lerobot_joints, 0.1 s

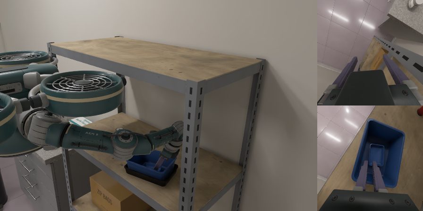R joints 67 48 -55 44 93 -96 57, 398 -315 66, -2 46 -89, 90 40 18, 14. L joints 18 76 -32 133 -108 89 -10, 227 277 33, 0 0 -100, 85 52 0, 80. Torso joints 807. Camera -254 -924 699, 68 63 -37, 69 -72 2
{"right_j1.pos": 67.1, "right_j2.pos": 47.7, "right_j3.pos": -54.8, "right_j4.pos": 43.8, "right_j5.pos": 93.5, "right_j6.pos": -96.2, "right_j7.pos": 56.6, "right_grip.pos": 17, "left_j1.pos": 18.5, "left_j2.pos": 76.4, "left_j3.pos": -32.0, "left_j4.pos": 133.2, "left_j5.pos": -108.3, "left_j6.pos": 89.5, "left_j7.pos": -9.6, "left_grip.pos": 100, "t1.pos": 807.1}

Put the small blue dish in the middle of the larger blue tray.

{"right_j1.pos": 66.9, "right_j2.pos": 55.8, "right_j3.pos": -51.8, "right_j4.pos": 56.4, "right_j5.pos": 96.5, "right_j6.pos": -99.8, "right_j7.pos": 64.2, "right_grip.pos": 67, "left_j1.pos": 18.4, "left_j2.pos": 76.5, "left_j3.pos": -32.0, "left_j4.pos": 133.3, "left_j5.pos": -108.3, "left_j6.pos": 89.4, "left_j7.pos": -9.6, "left_grip.pos": 100, "t1.pos": 807.0}
